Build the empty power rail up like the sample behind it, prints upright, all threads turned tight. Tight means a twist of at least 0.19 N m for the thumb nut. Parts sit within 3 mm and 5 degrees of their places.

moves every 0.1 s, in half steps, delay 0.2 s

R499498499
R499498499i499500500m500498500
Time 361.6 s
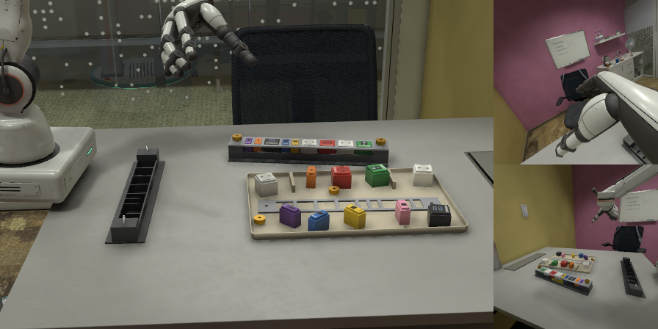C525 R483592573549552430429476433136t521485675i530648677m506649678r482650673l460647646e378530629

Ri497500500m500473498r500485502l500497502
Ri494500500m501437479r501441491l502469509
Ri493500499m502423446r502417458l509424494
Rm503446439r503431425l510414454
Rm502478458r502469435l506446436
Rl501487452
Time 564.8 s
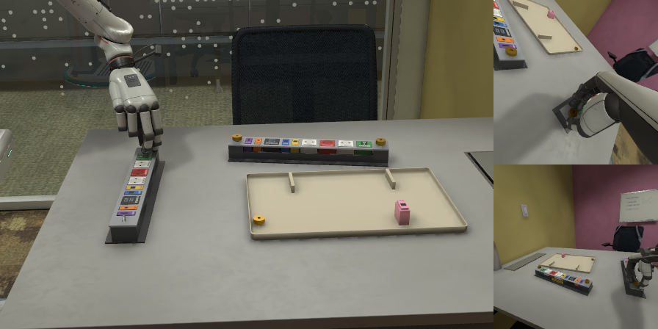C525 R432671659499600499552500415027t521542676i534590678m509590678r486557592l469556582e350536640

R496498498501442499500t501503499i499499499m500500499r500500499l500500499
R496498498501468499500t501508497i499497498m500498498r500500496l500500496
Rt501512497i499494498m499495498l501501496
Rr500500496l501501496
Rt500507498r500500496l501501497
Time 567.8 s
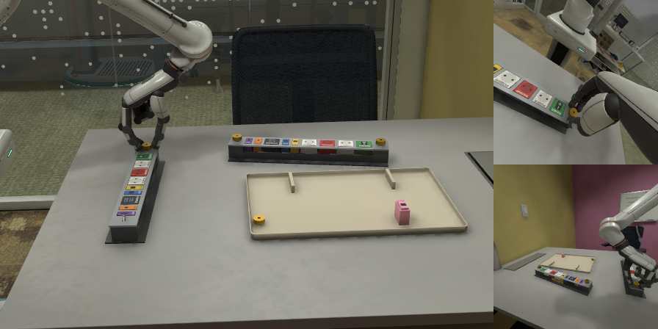C525 R432671659499600499400499501021t521545676i534587678m509587677r486561580l469559572e381556637

R499498501497392500500m500502500r500499505l500499505
R497498500497392500500r500498505l501496506
R499498499499390499500t501499500r500499503
R499498499499388499500r500497505l501498504
R497498500499390499500i500501500
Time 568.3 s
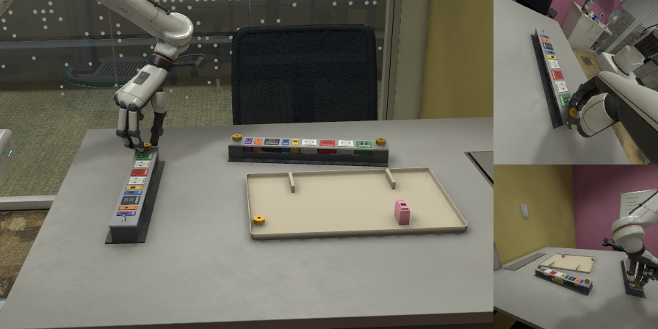C525 R432671660499600500436500423026t521543676i534590678m509590677r486559584l469557577e373552646

R497498500499392499500r500499504
R497496500499390499500l500501502
R499496499500392497500t500502500i500498500m500498500r500501505l500500504
R496496498500396497500t500504500i500496500m500496500
R496498498500404497500t500504500i500495500l501500502
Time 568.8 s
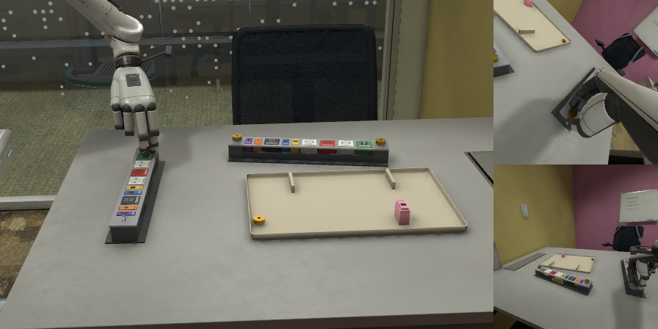C525 R432671659499600499534500406028t521542676i534591678m509591677r486557590l470555581e354539643

R496498498501420499500t500504500i500495500m500496500
R496498498501442499500t500501500i499500500m500501500
R499496499501466499500t500505498i499499499m500499499r500500498l500501499
R499498499501492499500t500510497i499497498m500497498r500500496l501500496
R499498499501522499500t501512496i499494498m500495498r500500496l501501496
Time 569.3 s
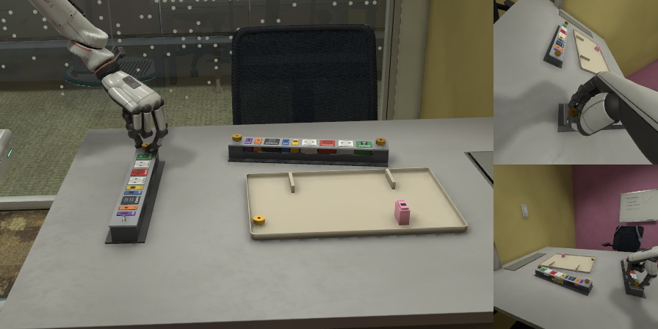C525 R432671659500600499592500460020t522545677i534586678m509586678r486557594l470555584e341531631

R500498500501548499500r500500496l501501496
R501498499500572500500m500495499r500500496l501501496
R501498499500588500500r500500496
R500498500499600501500t501511497r500501496l500501497
R501498499499608501500i500496499r499501496l500501497
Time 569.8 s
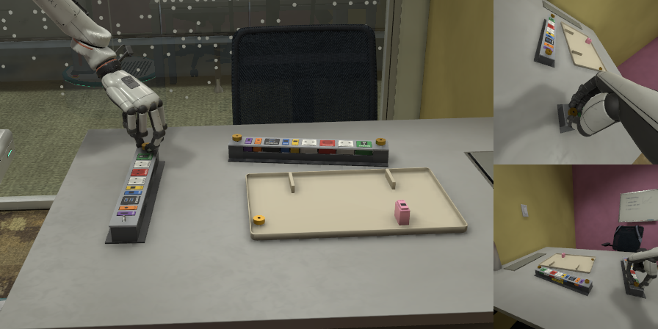C525 R432671659501600500577500436017t521547676i533585677m509585677r486557588l470557579e344533635

R501498499499610501500
R501498499501608501500t502512497r499501496l500501497
R500500497501610501500
R502498496501608501500t502512497i499496499m499495498l500501498
R502498496501610501500r500502498l500501499
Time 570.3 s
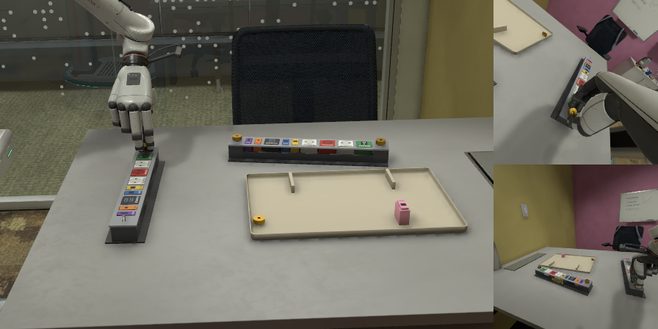C525 R432671660501600499487499401017t521547676i534585677m509585677r486558583l470558574e362545647

R500498494501608501500
R500498494503608500500
R500498494503604500500t502510498m500496498
R499498496504588502500t501503500i500499500m500499500
R499498496504566499500t501500500i500501500m500501500r500499500
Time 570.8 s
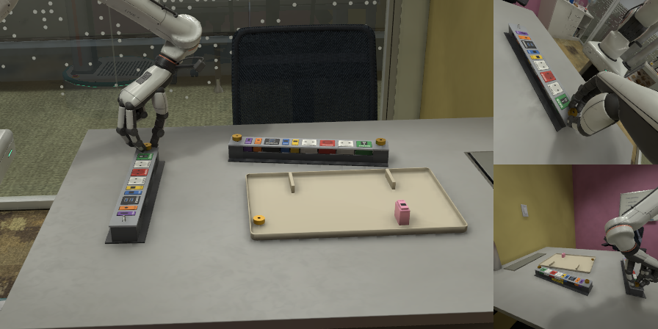C525 R432671660500600498409499459017t520547676i533585677m508585677r486560580l469560572e378555643

R499498496504538499500t500499499i500502500m500502500
R499498496503508500500t500498499i500503500m500502500
R499498496503474500500t500498500i500503500m500502500
R499498499501446499500m500502500
R499500501500422500500m500502500r500500501l500500501
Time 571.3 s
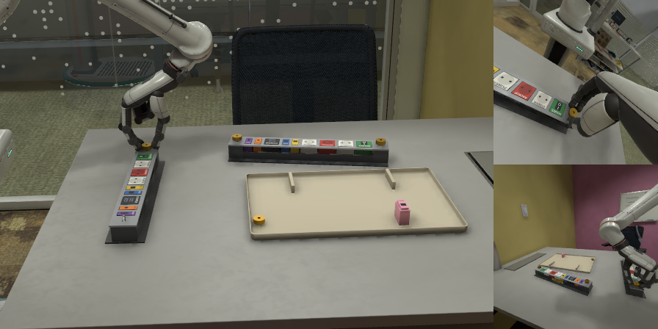C525 R432671659499600499400499508021t520545676i534587677m509587677r486559580l469560572e381555636

R499500501499402499500t501500500i500501500m500502500r500500504l500499502
R499498501499392499500t501499500i500502500r500499505l501496505
R497496500497390500500l501497505
R499498499497388500500m500501500r500499508l502497505
R499498499499392499500l501498504
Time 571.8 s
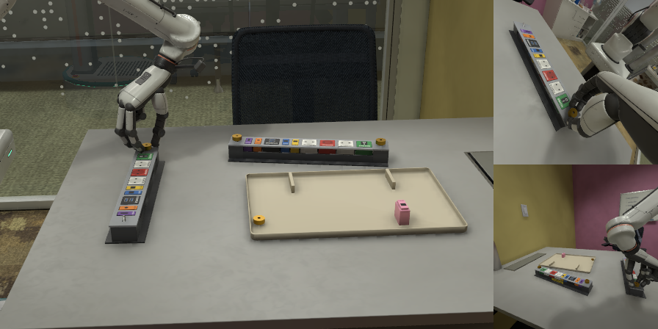C525 R432671660500600501421500438025t521543676i534589677m509590677r486559583l469558575e375553645

R497496500499390499500r500499506l501499504
R497496500499390499500i500501501
R497496500499392499500r500500502l500500502
R497496497500392497500t500502500i500499500m500498500r500500502l500501503
R496498498500396497500t500504501i500494500m500496501
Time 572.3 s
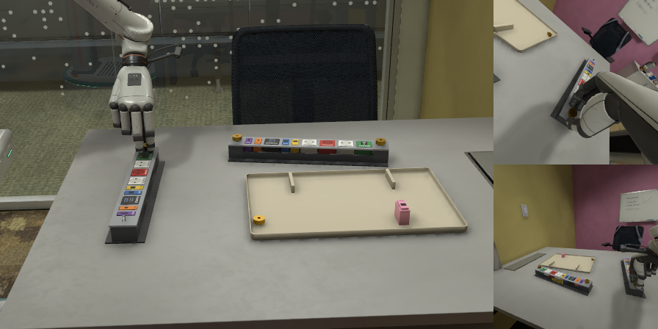C525 R432671660499600500514500401027t521542676i534591678m509591677r486557592l470555582e358541645

R496498498500402497500
R497496500501420499500t500499500i500495500m500495500
R496498498501440499500t500503498i500500499m500500499r500500499l501500499
R497498497501466499500t501508497i499498498m500498498r500501496l501501497
Rt501513497i499496498m500497498r500500496l501500496
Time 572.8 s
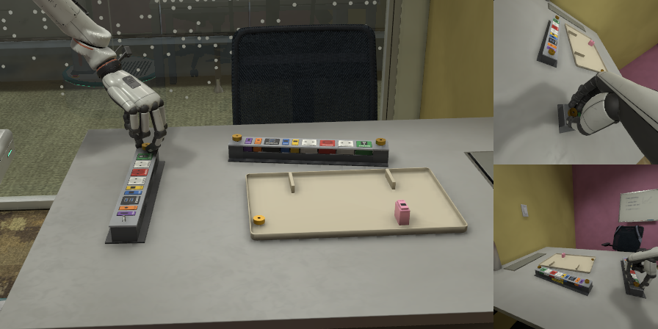C525 R432671659500600499587500451021t521545677i534586678m509587678r486557594l470555585e342531632

Rt501511497i499494498r500500496l501500496
Rt500508498i499495499r500500496l501501496
Rt500505498i499496499m500498499r499500496l501501496
Rr499501496l500501497
Rt501506499r500501496l500500497
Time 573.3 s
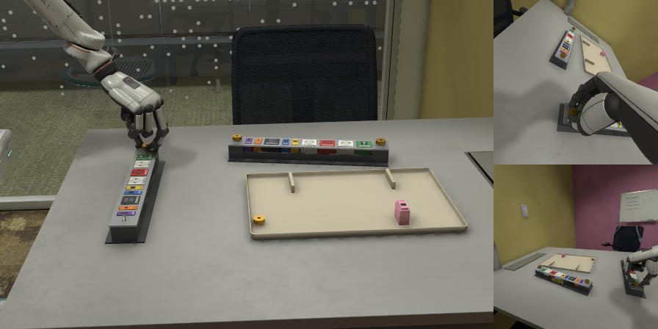C525 R432671659500600500594500465016t521548676i534587677m509585677r486557589l470556580e340530630

Rm500498500r500501496l500501497
R499498499500512500500
R500498500500534500500t501507498i500495499r499501497l500501497
R500498500500560500500t501508498m500497499r499502498l500501498
R500498500500582500500t501510498i499494499r500502498l500501498
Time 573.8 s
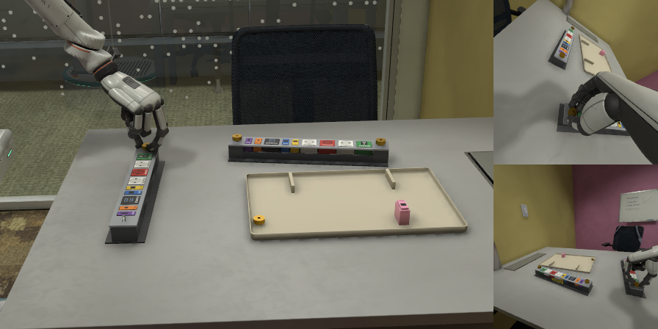C525 R432671659500600500592500462017t521548676i533587678m509585677r486558582l470558575e340531630

R501498499500596500500t501511497m500496498r500502499
R501500499499604501500t502512496r500502499
R501500499499606501500i499495498
R501500499499610501500
R500498497500610503500
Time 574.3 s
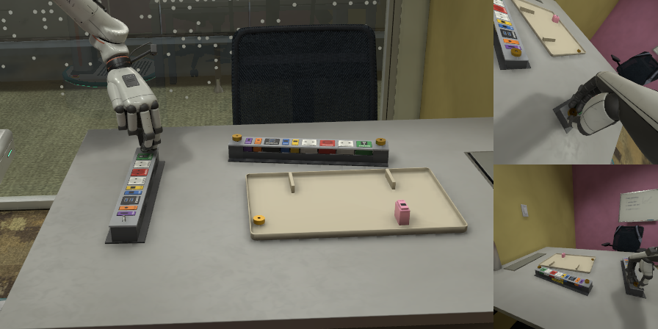C525 R432671660501600500539499408016t521547676i534585678m509584677r486561580l469559572e352538642

R502498496501610501500t502512497
R502498496501610501500
R500498494501608501500
R500498494501608501500
R500498494503608500500
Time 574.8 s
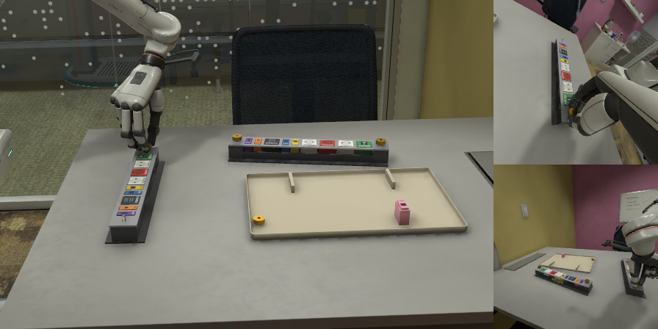C525 R432671660501600499440499420016t521548676i534586678m509584677r486561580l469559572e372551647

R500498494503596500500t501506498i500497499m500499499
R497498494503578500500t500499500i500500501m500500501
R499498496503552500500i500501500m500501500
R499498496503524500500t501499500i500502500m500502500
R499498496503492500500t501499500i500503500
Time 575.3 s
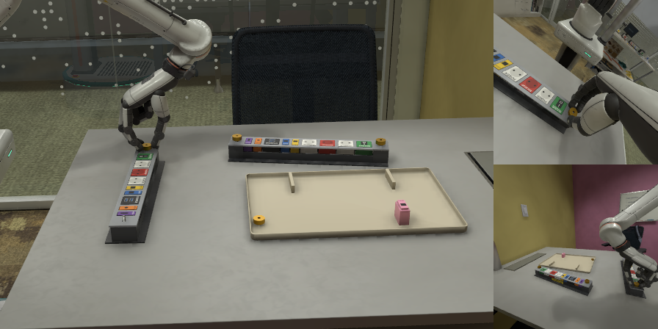C525 R432671659499600498400499499017t520547676i534586678m509585677r486561580l469559572e381556638

R497498497501460499500t501498500i500503500m500502500
R497498500501432499500t501498500m500502500
R499500501500410500500
R500500500499398499500i500501500m500502500r500499502l500499502
R499498501499394499500t500499500m500502501r500499505l501497508
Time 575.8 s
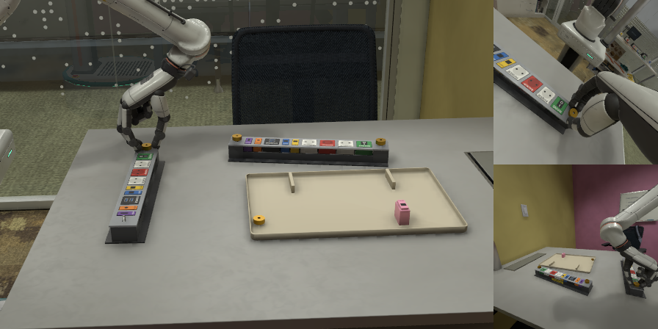C525 R432671659500600500402500481024t521544676i534589678m509588677r486561580l469559572e380555640

R499498501497390500500i500501500r500499506
R499498499497390500500r500500505
R499498499499390499500r500499503l501500502
R497498500499390499500r500500503l500500502
R497496500499392499500r500499503l500500502
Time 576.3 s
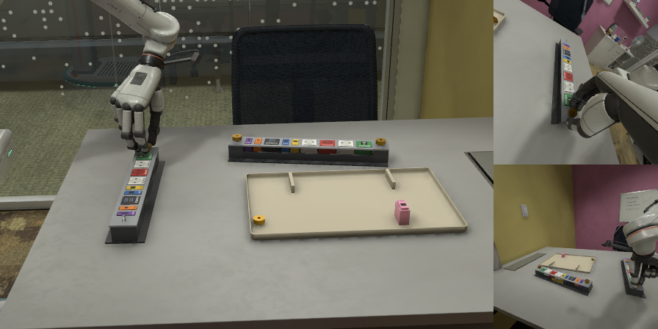C525 R432671659499600500463500407027t521542676i534590678m509590678r486560586l469556580e368548647

R497496500500390497500
R496496498500394497500t500504500i500496500m500495500r500498505l501499503
R496498498500398497500
R496498498500410497500i500496500l501500502
R496498498501430499500t501500500i500501500m500500499
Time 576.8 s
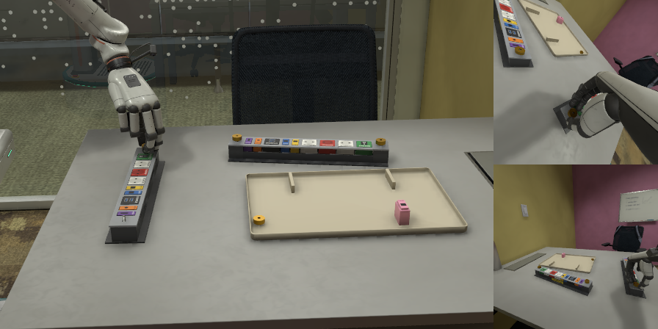C525 R432671659500600499560500420025t521543676i534590678m509589678r486558591l469556583e348535639

R496498498501454499500t501504499i499499499m500499499r500500499l500501499
R497496500501480499500t501509498i499497499m500497499r500500496l501500496
R500496500501508499500t501512496i499494498m500495498l501500496
R500498500501534499500t500510497m500494498r500500496l501501496
R500498500501560499500t500510497i499494499m500493498r500500496l501501496
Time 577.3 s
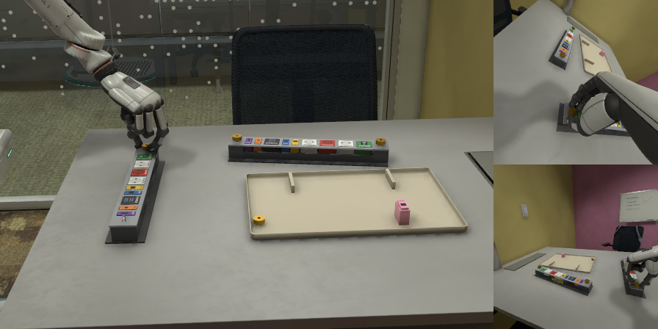C525 R432671659500600499594500465018t522547676i533587677m509586677r486557592l470556583e340530630

R501498499500582500500r500500496
R501498499499596501500t502511497r500501496l500501497
R500498500499606501500i499496499r499501496l500501497
R500498500499610501500
R501498499501608501500t503512497r499501496l500501497
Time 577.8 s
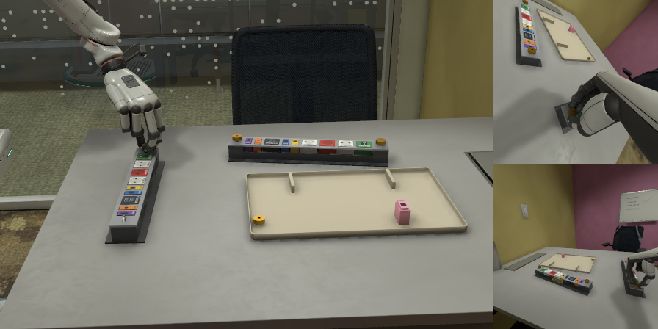C525 R432671659501600500557499418016t520547676i533584677m509584677r486557586l470557577e348535639

R501500499501610501500
R501498499501612501500
R502498496501610501500r500502498l500501499
R502498496501608501500
R502498496501610501500
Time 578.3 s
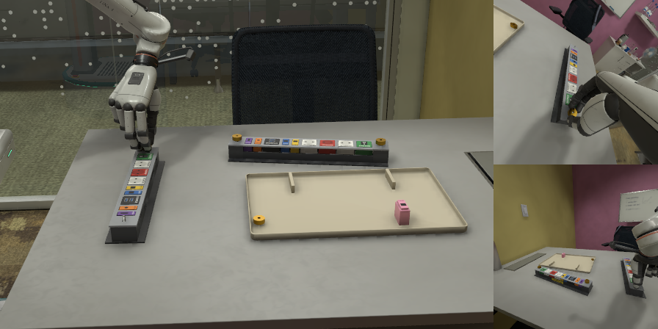C525 R432671660501600499458499409016t521547676i533585678m509584678r486559581l469559573e368549648

R500498494503608500500
R500498494503596500500t502506499i500498500m500497499
R500498494503578500500t501500500i500501500m500500501
R499498496503554500500t500499500m500501500
R499498496504524499500t500498500i500502500m500502500
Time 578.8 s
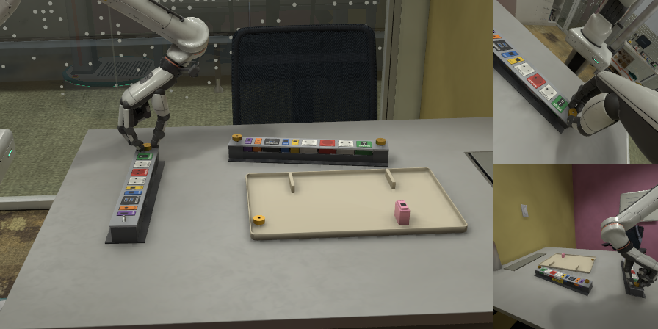C525 R432671660500600498401499485016t520547676i533585678m509584678r486560580l469559572e380556640

R499498496504492499500t500498500i500503500m500502499
R499498499503460500500t500498500i500503500m500503500
R497500500500434500500i500503500
R499500501500410500500m500502500
R499498501499398499500t501499500m500503500r500498503l500499502
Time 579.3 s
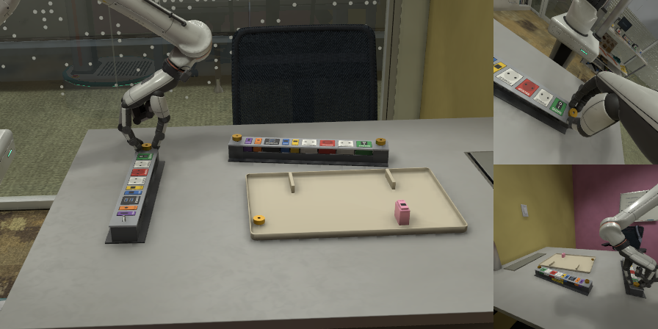C525 R432671659499600500400499496023t520544676i533588678m509588678r486560580l469559572e381555638

R499498501499392499500i500501500m500502500r500498505
R497498500497390500500i500501500r500499506l500499502
R499498499497392500500r500499503l501499502
R497498500499392499500r500500503l501500502
R497498500499390499500l501500502
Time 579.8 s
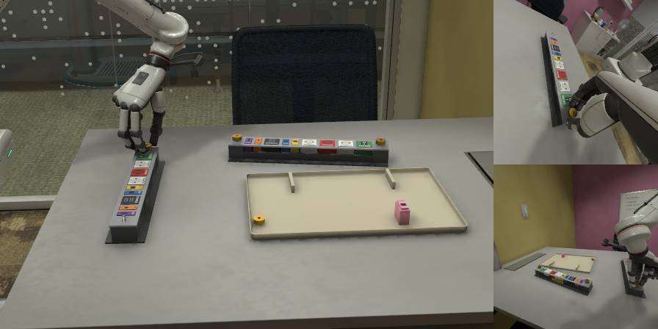C525 R432671659499600500445500416026t521543676i533590678m509591678r486558584l468558575e371551647

R497496500499388499500l500500502
R496496498500390497500r500499502l501498503
R496496498500394497500t500504500i500496500m500495500r500499507l501497508
R496498498500398497500
R496498498500412497500i500496500m500495500
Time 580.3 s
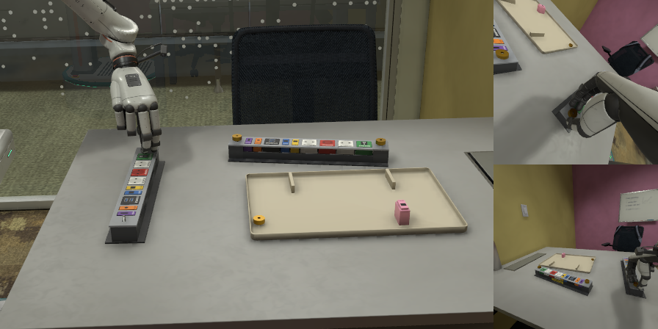C525 R432671659499600500544500410027t521543676i533590678m509591678r486558588l469557578e352537642

R496498498501432499500t500501500i500501500m500500499
R496498498501456499500t500505498i500499499m500498498r500500498l500501498
R497498497501480499500t501510497i499496499m499496498r500500496l501501496
R499496499t501512496i499494498m499495498r500500496
Rt500508498i499495499r500500496l501501496
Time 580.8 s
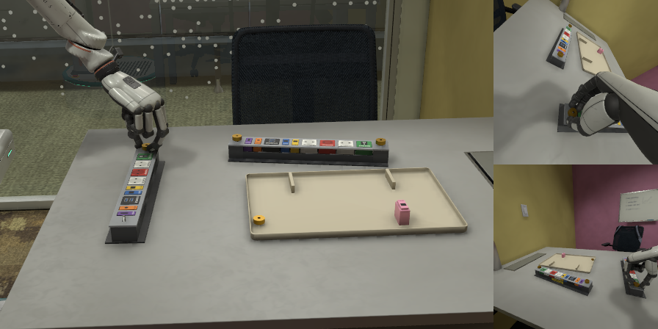C525 R432671659500600499593500463020t522546676i533587678m509586677r486557594l470555584e340531630

Rt500506499i500496499m500497499r500500496l501501496
Rr500500496
Rr500501496l500501497
Rt500507498i499495499m500496499r500501496l500501497
R499498499500504500500
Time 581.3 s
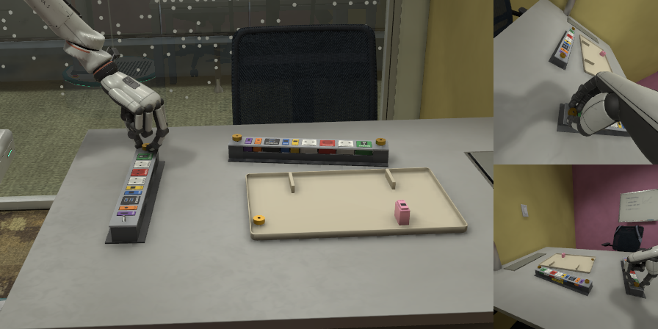C525 R432671659500600500594499465018t522547676i534587678m508585677r486557587l470557578e340530630

R499498499500522500500r499501496l500501497
R500498500500546500500
R500498500500570500500t501509498m500495499r499501497l500501498
R501498499500590500500t501511497i499495498m500495498r500502498l500501499
R500498500500602500500t502512497i499495498m500494498
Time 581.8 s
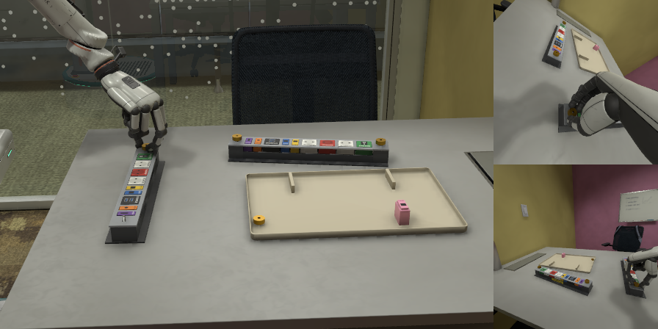C525 R432671659501600500586499449018t521547676i533586678m509585678r486558581l469559573e342531632

R500500500499608501500t502514496r500502499
R501500499500610503500i499495499
R501498499500608503500
R502498496501610501500
R502500496501610501500
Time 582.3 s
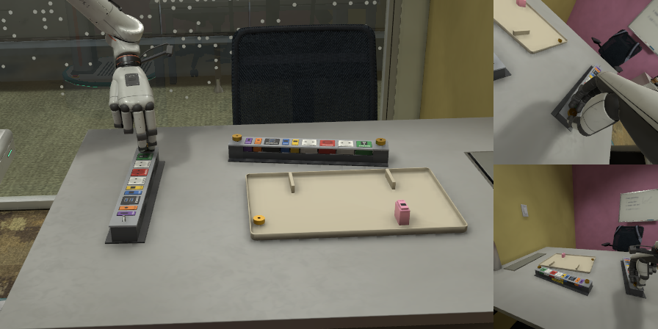C525 R432671660501600499509499400017t521547676i533585678m509584678r486561579l469560572e358542646

R502500496501608501500
R502500496501608501500
R500498494503608500500
R500498494503602500500t502510498i500495499m500495498
R500498494503588500500t501503499i500498499m500498499
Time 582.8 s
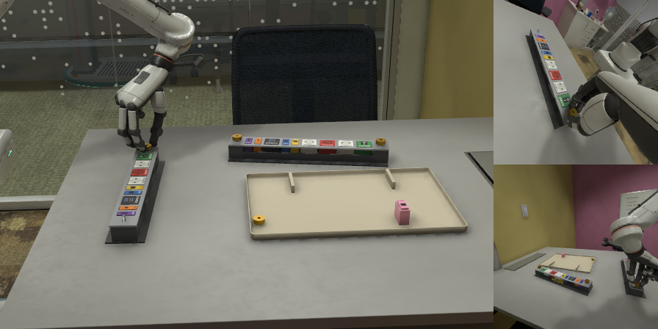C525 R432671660500600498418499442017t521547676i533585678m509584678r486561579l469560572e376554645

R499498496503566500500t500499500i500501500m500501500
R499498496503536500500i499502500m500501500
R499498496503508500500t500499500i500503500m500502500
R499500496503476500500t501498500i500503500m500502500
R497500497501446499500t501497500i500503500m500503500
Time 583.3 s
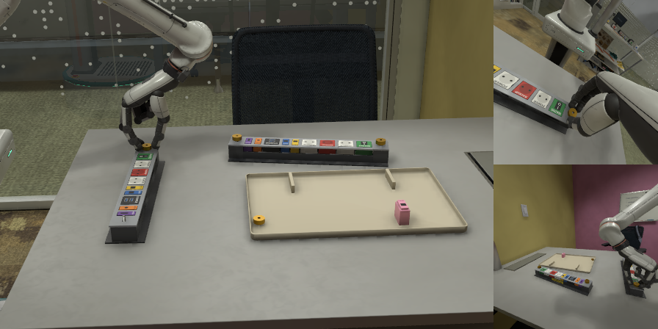C525 R432671660499600499400499509020t520545676i533586678m509586678r486561579l469560572e381555636

R499498499501422499500
R499498501500404500500t500499500i500502500m500503500r500498503l500499502
R499498501499392499500r500497509l501497507
R499498501499390499500r500499507l500498505
R499498499497390500500r500500505
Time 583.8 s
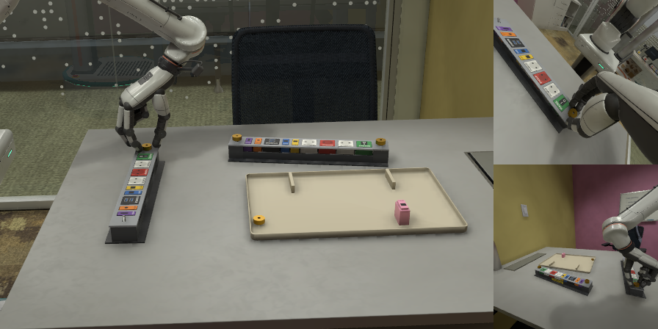C525 R432671659499600501411500455027t521542676i533590678m509590678r486560580l469559573e378555643

R497498500496388498500r500500503l500500502
R497498500497392497500i501500500
R497498500499390499500r500500503l501500502
R499496499499390499500r500500503l501500502
R499496499500392497500t500503500i500498500m500497500r500499504l501498505
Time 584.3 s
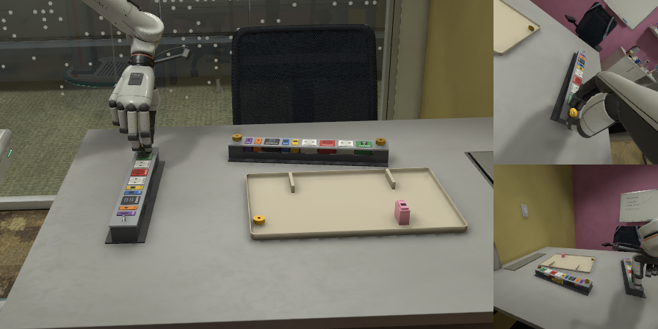C525 R432671660500600500493500400028t521542676i533591678m509591678r486558589l469557580e362544647

R496496498501396499500t500505500i500496500m500495500
R494498500501404499500i500496500m500495500
R496498498500422497500t500500499i500499500m500499500
R496498498500442497500t500503499m500499499r500500499l501501499
R496498498501468499500t501508498i499498499m500497498r500500496l501501497
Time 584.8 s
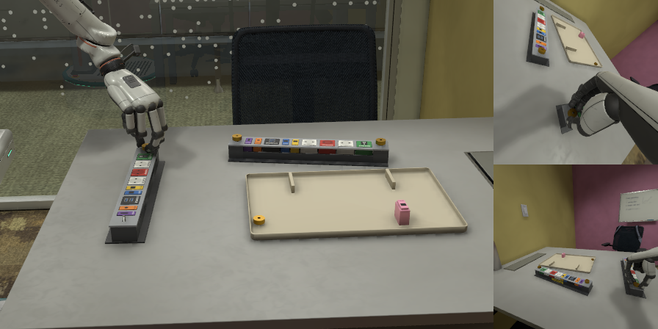C525 R432671660500600500580500440021t521545677i534587678m509586678r486557594l470555585e344532634

R497498497501492499500t501514497i499494498m499493497l501501496
R499498499501522499500r500500496l501501496
R500498500500546500500t500508498m500496499r500500496l501501496
R503498500500570500500t500507498i499496499m500498499r500500496
R501498499500592500500t501508498m500497499r500501496l500500497
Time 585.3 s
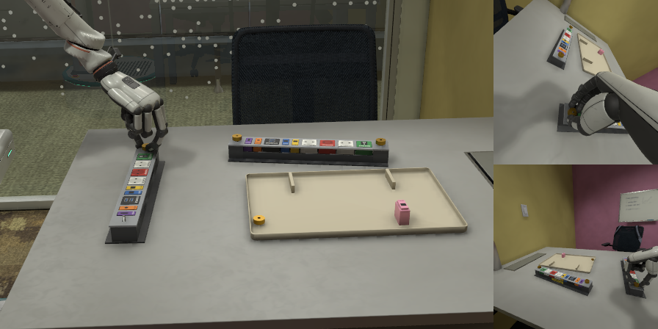C525 R432671659501600500591499458015t522549676i534586677m508584677r486557590l470556581e340531631

R501498499500602500500t502511497m500496499r500501496l500500497
R501500499499608501500i499496499r500501496l500501497
R501500499500608503500t502513497i499495499m500496499r499501496l500501497
R501500499500608503500l500501497
R500500497501608501500m500495498r499502498l500501498
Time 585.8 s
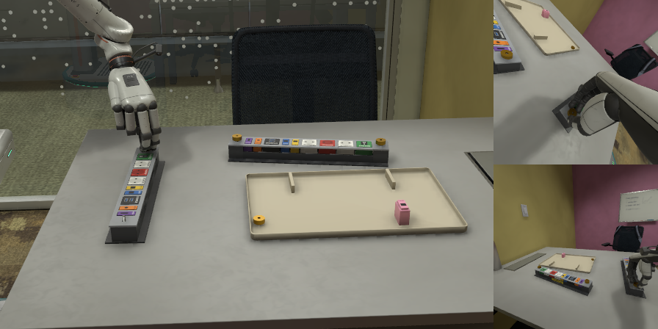C525 R432671660501600499529499404016t520547676i533585677m509584677r486558583l470557575e354539644

R500500497501610501500r500502498l500501499
R500500494501610501500t504511497i499496499m500495498
R499500496501608501500t505509497i499497499m500496498r500502499
R499500496501608501500
R500500494503604500500t506506499i500498500m500497499
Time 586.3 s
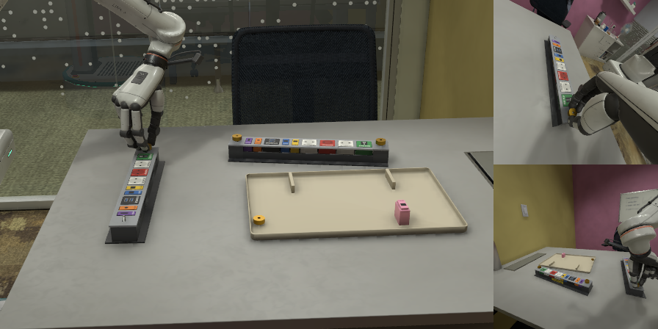C525 R432671660501600498433499426015t518548676i534585678m509585678r486560580l469559573e373552647

R500500492503590500500t503502500i500499500m500501501r500499500
R500500494504570502500t499500500i500501500m500501501
R500500497503538500500t499499500i500502500m500502500
R499500496503508500500t501498500i500502500m500502500
R497498497503476500500t501498500i500503500m500502500
